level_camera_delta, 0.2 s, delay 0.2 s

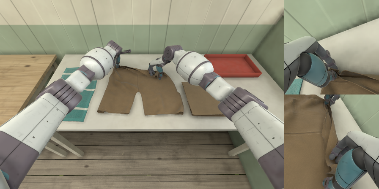R 103 685 716, 7 99 -7, -70 10 71, 54, tips 21 21 153, 30 95 155, 5 95 154. L -201 684 827, -1 100 0, 38 1 -92, 0, tips 23 -53 151, 33 -71 154, 6 -67 153. Base. Head 0 52. Camera 715, 0 79 61, 100 0 0

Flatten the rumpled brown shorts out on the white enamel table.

R500502500500500500499t500500500i500500500m500500500 L500500500500500500501t503471486i496522491m500508496 B500500500 E500499
